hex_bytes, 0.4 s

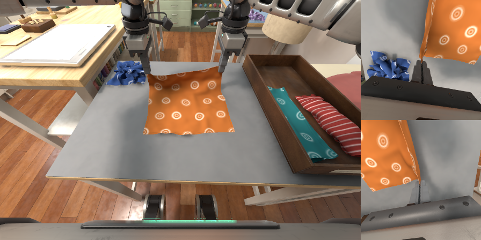R 148 257 432, 0 100 3, 2 -3 100, 2. L -119 257 424, 0 100 3, -2 3 -100, 2. Base. Head 0 53. Camera 352, 0 80 61, 100 0 0

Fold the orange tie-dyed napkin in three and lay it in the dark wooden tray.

7AB6D58237C27FE7FFFFF84794082883C7FE804F2D800800800800800
